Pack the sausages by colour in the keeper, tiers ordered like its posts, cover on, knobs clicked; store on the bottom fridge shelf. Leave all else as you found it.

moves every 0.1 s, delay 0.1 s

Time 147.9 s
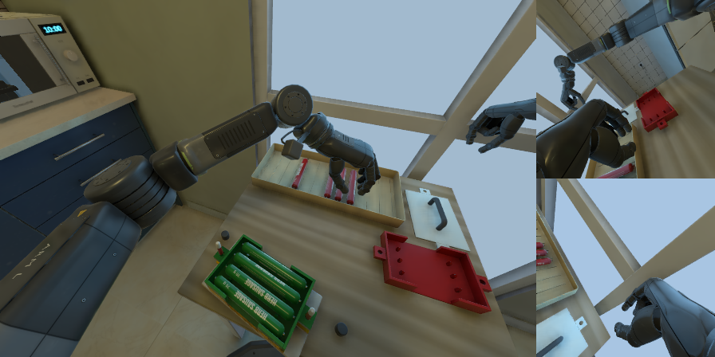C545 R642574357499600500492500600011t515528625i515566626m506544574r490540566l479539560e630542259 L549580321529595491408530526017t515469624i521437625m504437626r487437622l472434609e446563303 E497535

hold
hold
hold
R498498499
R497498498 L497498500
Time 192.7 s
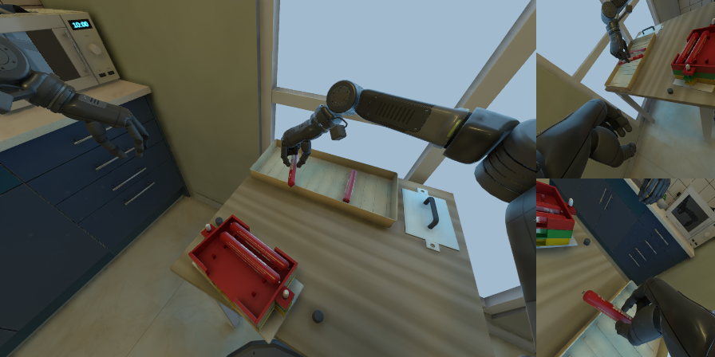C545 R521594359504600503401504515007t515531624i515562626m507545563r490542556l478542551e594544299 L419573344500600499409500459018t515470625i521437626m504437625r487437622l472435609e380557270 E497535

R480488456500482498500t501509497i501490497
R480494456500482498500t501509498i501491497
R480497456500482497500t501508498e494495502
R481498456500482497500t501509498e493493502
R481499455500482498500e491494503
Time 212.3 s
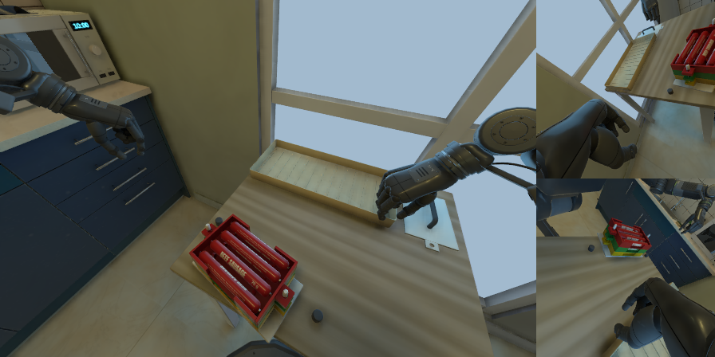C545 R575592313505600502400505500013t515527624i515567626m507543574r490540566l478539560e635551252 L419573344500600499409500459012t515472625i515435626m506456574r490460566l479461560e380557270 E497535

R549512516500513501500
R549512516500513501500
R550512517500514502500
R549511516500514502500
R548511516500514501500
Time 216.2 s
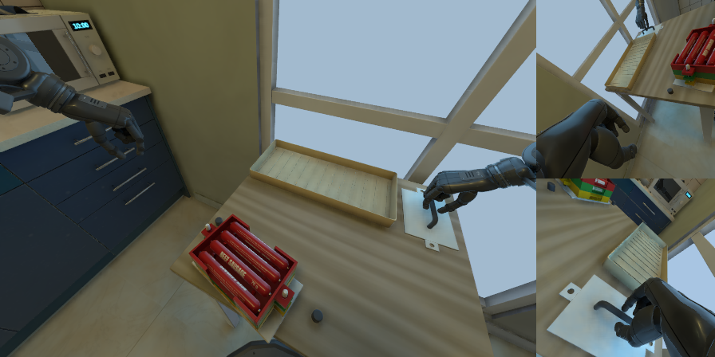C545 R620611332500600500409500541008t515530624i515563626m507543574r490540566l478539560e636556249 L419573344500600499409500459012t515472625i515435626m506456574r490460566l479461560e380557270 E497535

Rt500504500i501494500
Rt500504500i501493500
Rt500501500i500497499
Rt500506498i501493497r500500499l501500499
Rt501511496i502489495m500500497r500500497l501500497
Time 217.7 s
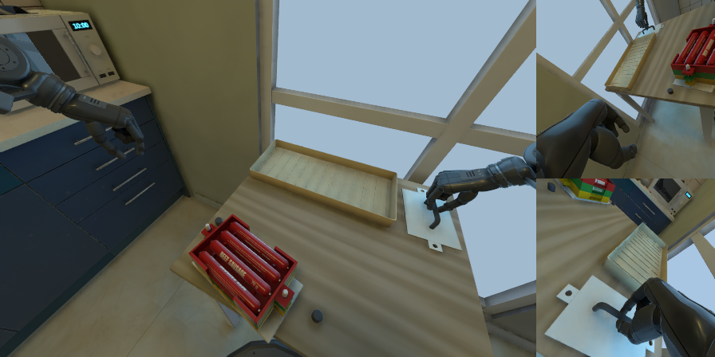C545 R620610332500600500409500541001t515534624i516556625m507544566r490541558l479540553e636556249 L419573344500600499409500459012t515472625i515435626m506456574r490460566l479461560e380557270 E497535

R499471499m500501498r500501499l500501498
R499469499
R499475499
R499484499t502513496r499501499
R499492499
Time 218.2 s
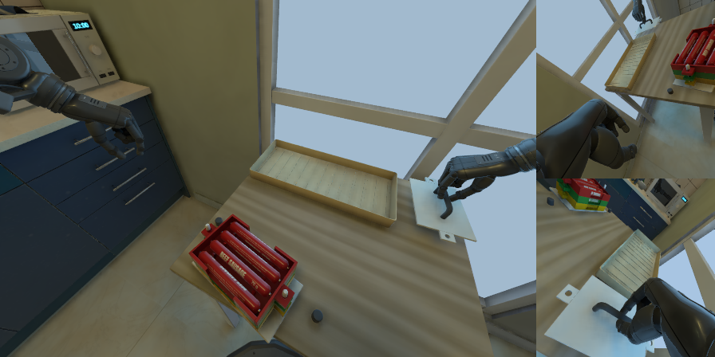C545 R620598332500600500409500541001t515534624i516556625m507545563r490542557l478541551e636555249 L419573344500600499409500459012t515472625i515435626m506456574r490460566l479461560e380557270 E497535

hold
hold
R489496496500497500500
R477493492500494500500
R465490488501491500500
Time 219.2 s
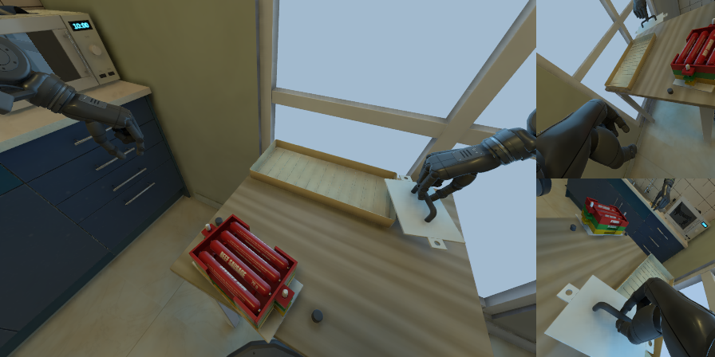C545 R596590324501600501402501518001t515534624i516556625m507545563r490542556l478541551e636554249 L419573344500600499409500459012t515472625i515435626m506456574r490460566l479461560e380557270 E497535

R451487484500486500500
R451487483500486501500
R452487483500486501500
R452486483500486501500
R451487483500486500500e488488525
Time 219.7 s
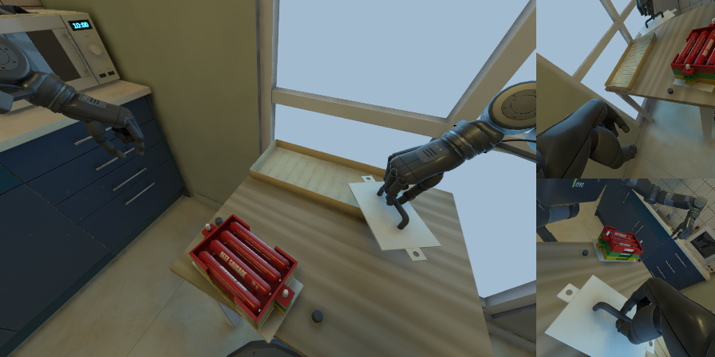C545 R572584316501600502400501494001t515534624i516556625m507545563r490542556l478541551e633550257 L419573344500600499409500459012t515472625i515435626m506456574r490460566l479461560e380557270 E497535

R451487484500486500500
R451488484500487501500
R452491483500487501500
R451493483501486501500e474488533
R451495484501486500500e471487533
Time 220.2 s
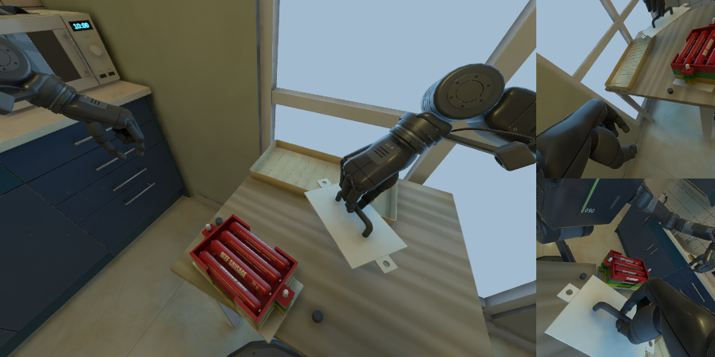C545 R542578307500600502406501466001t515534624i516556625m507545563r490542556l478541551e624545273 L419573344500600499409500459012t515472625i515435626m506456574r490460566l479461560e380557270 E497535

R450497483500486500500e467488534
R451499482500486501500e463491533
R451500483500486501500e460493532
R451499483501486501500e455494531
R451500483500486501500e452493528
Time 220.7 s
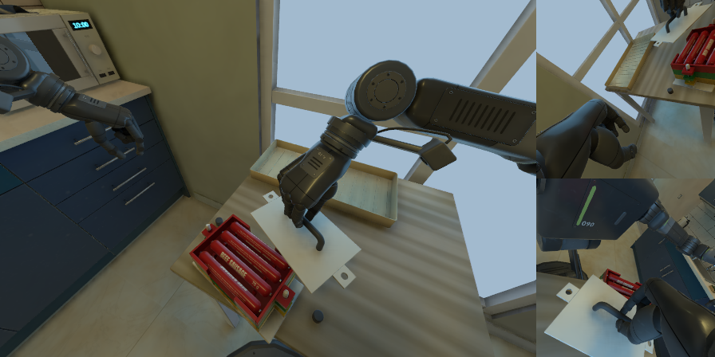C545 R515577298500600502418501442001t515534624i516556625m507545563r490542556l478541551e606539291 L419573344500600500409500459012t515472625i515435626m506456574r490460566l479461560e380557270 E497535

R453500484500486500500
R459503486501488500500
R468507488501491501500
R482510492500495501500
R493510496500497501500
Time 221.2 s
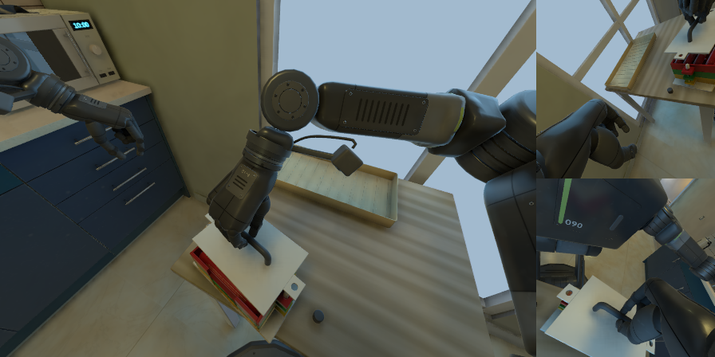C545 R493578291500600503433502426001t515534624i516556625m507545563r490542556l478541551e582537303 L419573344500600499409500459012t515472625i515435626m506456574r490460566l479461560e380557270 E497535

R499506498
hold
hold
hold
hold
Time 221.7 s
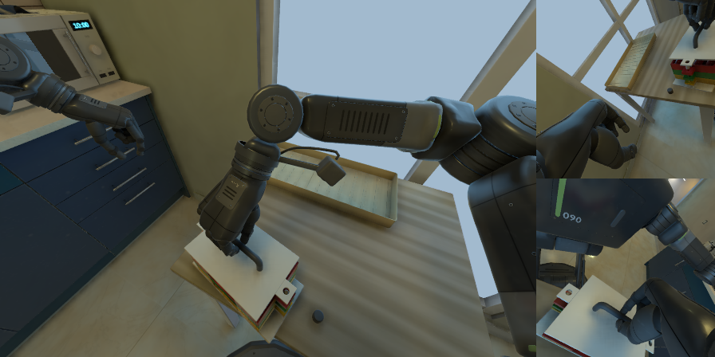C545 R489582290499600503436501423001t515534624i516556625m507545563r490542556l478541551e579539304 L419573344500600499409500459012t515472625i515435626m506456574r490460566l479461560e380557270 E497535

hold
R503499499
hold
hold
hold
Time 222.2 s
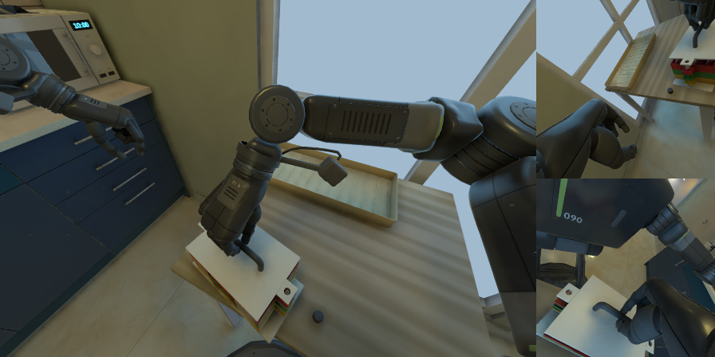C545 R490582290499600503436501423001t515534624i516556625m507545563r490542556l478541551e580539304 L419573344500600499409500459012t515472625i515435626m506456574r490460566l479461560e380557270 E497535

R501499500 L501499499
R501500500500500501500e502498499
R501501500
R502502500499500501500
R501505499499500501500
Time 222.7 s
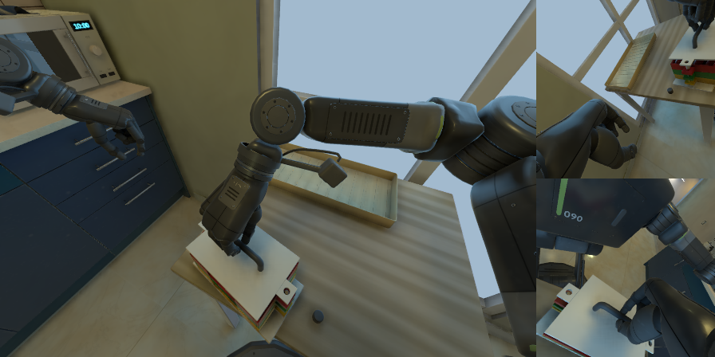C545 R490583290498600503436501423001t515534624i516556625m507545563r490542556l478541551e580539304 L419574344500600499409500459012t515472625i515435626m506456574r490460566l479461560e380557270 E497535

R501506499
R501505499
R501503499
R501501499
R501500499
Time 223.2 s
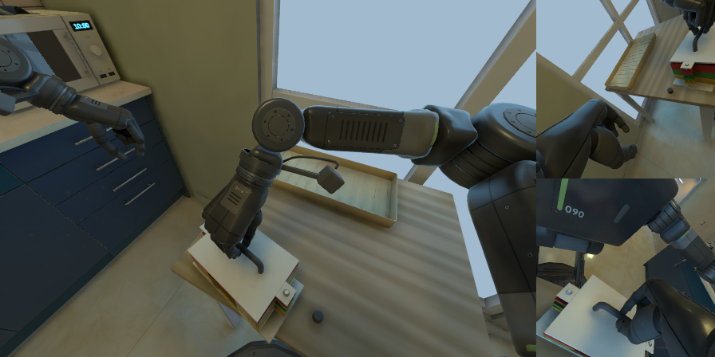C545 R490586290497600502436499423001t515534624i516556625m507545563r490542556l478541551e581541304 L419574344500600499409500459012t515472625i515435626m506456574r490460566l479461560e380558270 E497535

hold
hold
R501500499
R501502499500500499500
R500503499499500498500
R500503499
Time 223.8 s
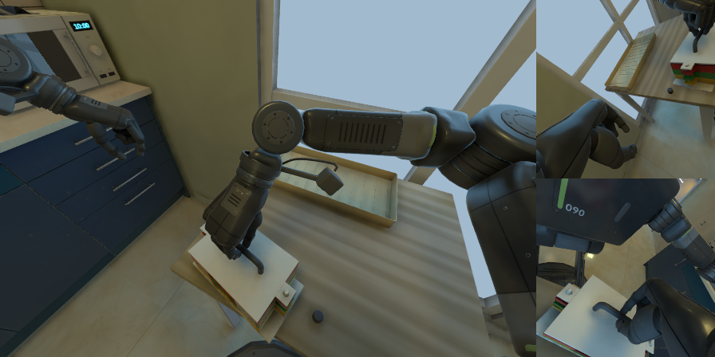C545 R490587291497600502436500423001t515534624i516556625m507545563r490542556l478541551e581542304 L419574344500600499409500459012t515472625i515435626m506456574r490460566l479461560e380558270 E497535

R501501499499500499500
hold
R501500499
hold
Rt501510497i501491497
Rt500503499i500497499
Rt500499500i500501500
Rt500499500i500501500
Rt500498500i500502500
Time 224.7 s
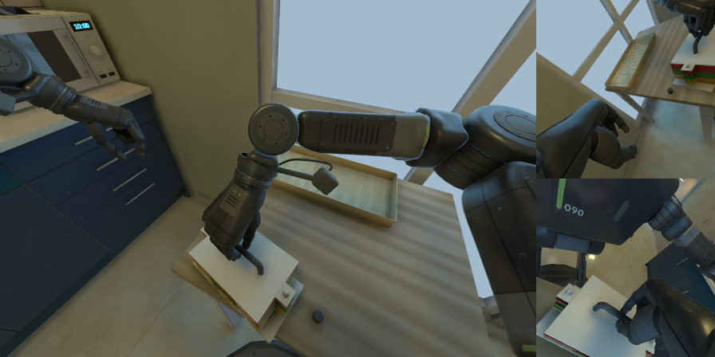C545 R490588290499600500436500423002t515534624i516557626m507545563r490542556l478541551e579542305 L419574344500600499409500459012t515472625i515435626m506456574r490460566l479461560e380558270 E497535

Rt500498500i500502500
Rt500494500i499507500m500500502r500499501l500499501
Rt500492500i499511500m500498504r501497503l501498503
Rt500495500i499509500m500499507r500499506l501498505
Rm499500504r500499505
Rm499500502
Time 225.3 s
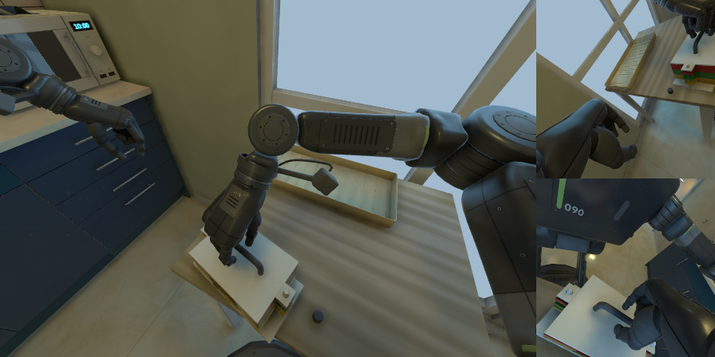C545 R490588290500600500436500423016t515525624i515568626m507543568r490540561l479539555e579542305 L419574344500600499409500459012t515472625i515435626m506456574r490460566l479461560e380558270 E497535

Rm500500502r500500502l500501503
R501498499m500500502r500500502
R501490499m500500502r500500502l500500503
R501480500m500500502r500500502
R498473505500502500500m500500502r500500502e497486498
R493473511500506500500m500500502e494484498
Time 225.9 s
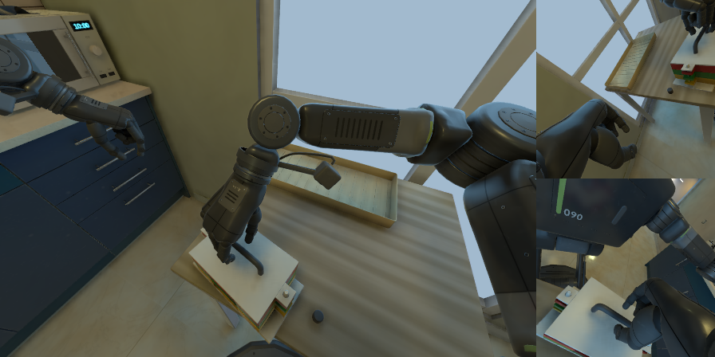C545 R490585290499600500436500423016t515525624i515569626m506543571r490540564l478540559e579540304 L419574344500600499409500459012t515472625i515435626m506456574r490460566l479461560e380558270 E497535

R486480522500511500500m500500502e489489500
R481489532500515500500e487492501
R479497537500518500500
R478501538501519500500m500501501
R480511534501518500500
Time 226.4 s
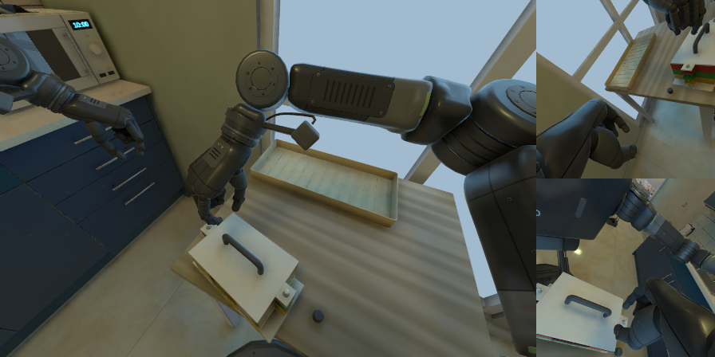C545 R481575304500600500421500439016t515525624i515569626m507543574r490540566l478539559e574534304 L419573344500600499409500459012t515472625i515435626m506456574r490460566l479461560e380557270 E497535

R483522529501518501500e488507504
R487536523500517501500e492510504
R489545519501517500500
R491551515501517500500
R492549514501516501500
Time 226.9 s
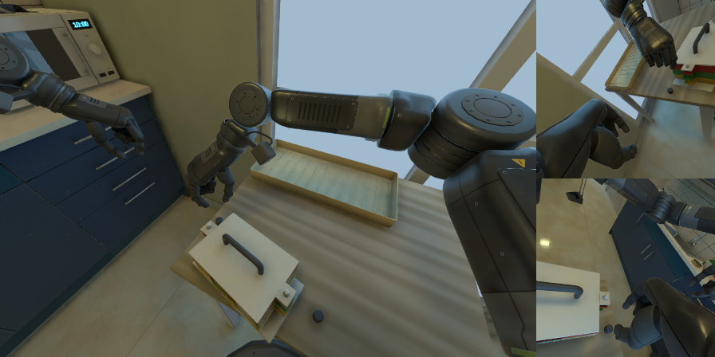C545 R473587318500600500406500465016t515525624i515569626m507544574r490540566l478539559e568538306 L419573344500600499409500459012t515472625i515435626m506456574r490460566l479461560e380557270 E497535

R494540510500512501500e494514503
R496528507500509500500
R498515503501505500500
hold
hold
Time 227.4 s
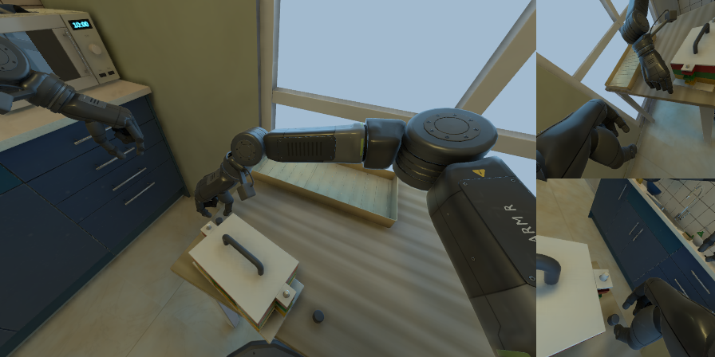C545 R469609325500600500401500488016t515525624i515569626m507544574r490540566l478539559e565545308 L419573344500600499409500459012t515472625i515435626m506456574r490460566l479461560e380557270 E497535

hold
R501503499
R501508499
R501512499
R501513499
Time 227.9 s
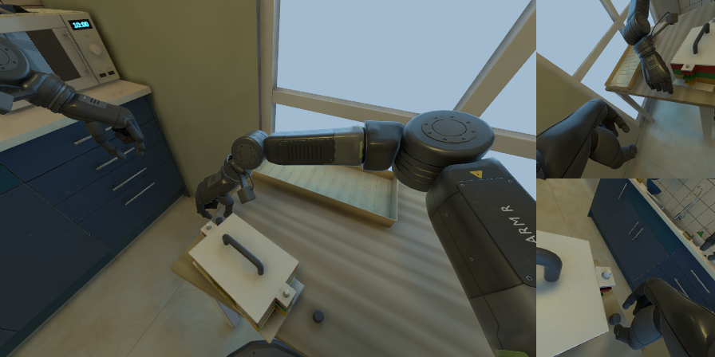C545 R469611325500600500401500488016t515525624i515569626m507544574r490540566l478539559e565546308 L419573344500600499409500459012t515472625i515435626m506456574r490460566l479461560e380557270 E497535

R501511499
R501509499
hold
hold
hold
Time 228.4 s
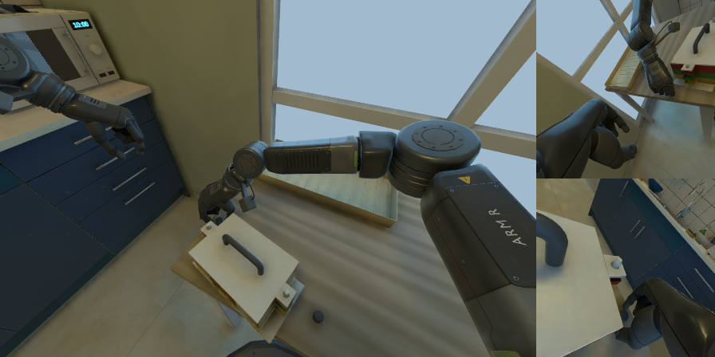C545 R469617325500600500401500488016t515525624i515569626m507544574r490540566l478539559e565549308 L419573344500600499409500459012t515472625i515435626m506456574r490460566l479461560e380557270 E497535

R501499499
Rt500502500i500496500
Rt500504500i500494500
Rt500504500i500494500
Rt500504500i501494500
Rt500504500i501494500
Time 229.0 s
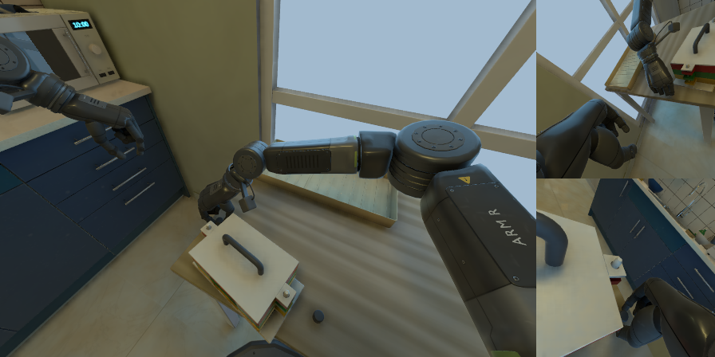C545 R469617325500600500401500488010t515529624i515564626m507544574r490540566l478539559e565549308 L419573344500600499409500459012t515472625i515435626m506456574r490460566l479461560e380557270 E497535

Rt500501500
Rt501505499i501493498m500500499
Rt501512496i502487495m500500497r500500497l501500497
Rt502518494i503484493
Rm500500497r500500497
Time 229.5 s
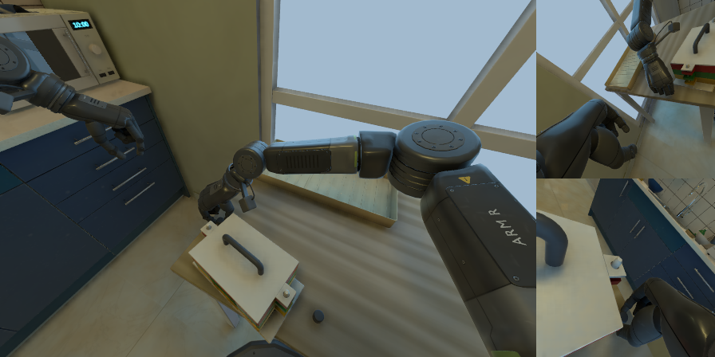C545 R469617325500600500401500488007t515529624i516560625m507544573r490540564l479539558e565549308 L419573344500600499409500459012t515472625i515435626m506456574r490460566l479461560e380557270 E497535

Rt502518494i502484494m500500497r500500497l501501498
Rt503517495m500500497l501501498
R501498499m500500497r500500497l500500498
Rm500500497r500500497l500500498
hold
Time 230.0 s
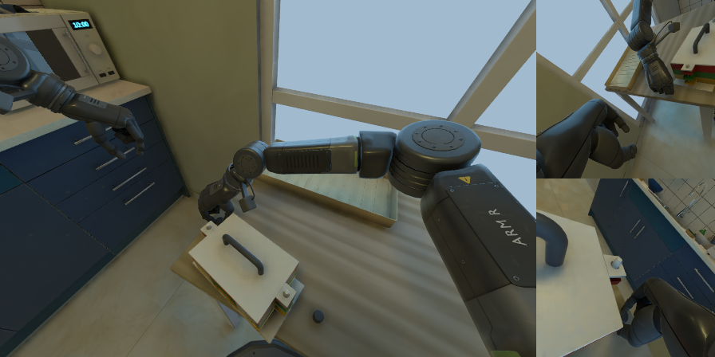C545 R469617325500600500401500488006t515531624i516560625m507544568r490540560l479540554e565549308 L419573344500600499409500459012t515472625i515435626m506456574r490460566l479461560e380557270 E497535

Rm500500497r500501498l500501498
R501497500
R501491499m500500497r500501498l500501498
R501484498e500490499
R501473494e501484498
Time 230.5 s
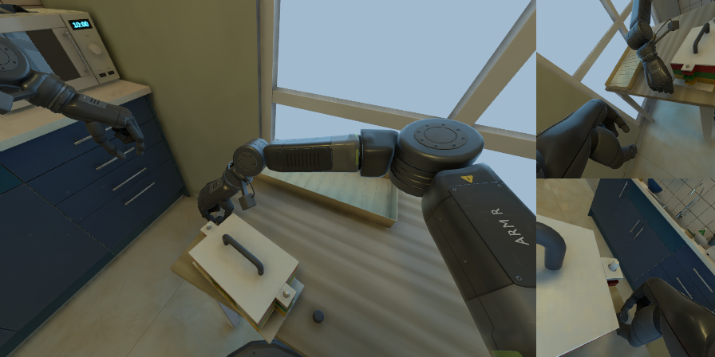C545 R469614325500600500401500488006t515531624i516560625m507544564r490541557l478541552e565549308 L419573344500600499409500459012t515472625i515435626m506456574r490460566l479461560e380557270 E497535

R501465490m500501499r499502499e504478496
R502459486e505475495
R502457483e505475494
R502459480e506476493
R502462477e505475492
